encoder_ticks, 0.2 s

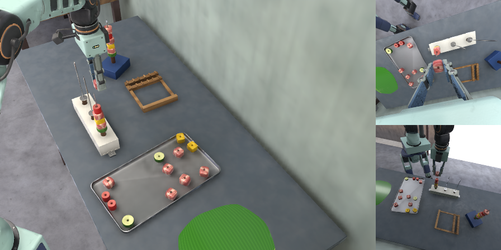R joints 15 30 21 84 -12 68 48, 569 -8 282, -1 0 -100, 64 76 -1, 28. Torso joints 376. Base. Camera -187 -550 1042, 65 22 -73, 33 -95 1
2223,2395,2288,3005,1917,2820,2589,28,376,0,0,2048

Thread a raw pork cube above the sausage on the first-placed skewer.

2220,2380,2290,3033,1923,2806,2599,24,376,0,0,2048
